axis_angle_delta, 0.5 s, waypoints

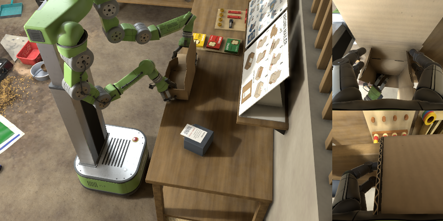R 451 76 815, 58 -1 -81, 3 100 0, 6, tips 19 -13 128, 18 9 127, -18 9 129, -18 -12 129. L 458 361 838, -2 -51 -86, 100 -3 0, 98, tips 18 57 147, 18 -56 146, -18 -67 145, -18 68 145. Base. Camera 740 -1252 2286, -16 63 -76, 98 21 -4

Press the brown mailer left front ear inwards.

right position: 0.0 0.0 0.0; rotation: 0.35 0.94 0.00 0.5; gripper: 0.0; thumb: 0.0 0.3 -0.2; index: 0.0 -0.5 -0.3; middle: 0.0 -1.1 -0.7; ring: 0.0 1.3 -0.7
left position: -0.2 -1.2 0.2; rotation: 1.00 -0.07 0.01 2.8; gripper: 9.8; thumb: 0.0 0.0 0.0; index: 0.0 -0.1 0.0; middle: 0.0 1.2 0.2; ring: 0.0 -1.2 0.2
base: 0.0 0.0 0.0
